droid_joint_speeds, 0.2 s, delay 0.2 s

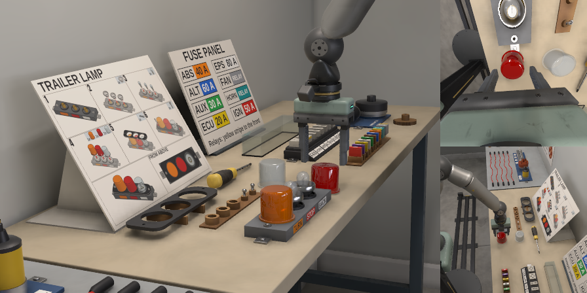R joints 84 24 0 122 0 34 -85, 79 -417 70, 0 0 -100, 1 -100 0, 69. Torso joints 489. Camera 1404 18 425, -87 -44 -23, -44 90 -4

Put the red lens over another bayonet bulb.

[0.00, 0.06, 0.00, 0.00, 0.00, -0.06, 0.00, 0.37, 0.000]
